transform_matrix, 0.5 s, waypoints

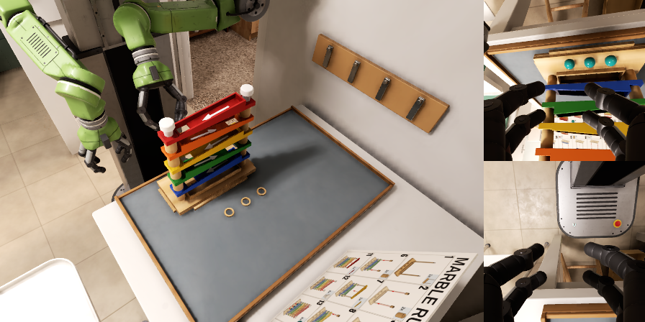R 134 -185 805, -9 0 -100, 0 100 0, 44, tips 18 -30 147, 18 30 147, -18 30 147, -18 -30 147. L 202 -33 913, 63 -12 -77, 18 98 0, 43, tips 19 30 146, 18 -30 146, -18 -30 147, -18 30 146. Base. Camera 752 -263 1446, -48 44 -76, 62 78 6
right matrix: -0.996 0.001 -0.089 0.134 0.001 1.000 0.001 -0.185 0.089 0.000 -0.996 0.805; gripper: 0.044; thumb: 0.018 -0.030 0.147; index: 0.018 0.030 0.147; middle: -0.018 0.030 0.147; ring: -0.018 -0.030 0.147
left matrix: -0.754 0.178 0.633 0.202 0.134 0.984 -0.117 -0.033 -0.643 -0.003 -0.766 0.913; gripper: 0.043; thumb: 0.019 0.030 0.146; index: 0.018 -0.030 0.146; middle: -0.018 -0.030 0.147; ring: -0.018 0.030 0.146
base: 0.000 0.000 0.000

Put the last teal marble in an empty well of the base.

right matrix: -0.996 0.001 -0.089 0.134 0.001 1.000 0.000 -0.185 0.089 0.000 -0.996 0.805; middle: -0.018 0.030 0.146
left matrix: -0.755 0.174 0.632 0.190 0.134 0.985 -0.111 -0.033 -0.642 0.001 -0.767 0.927; middle: -0.018 -0.030 0.146
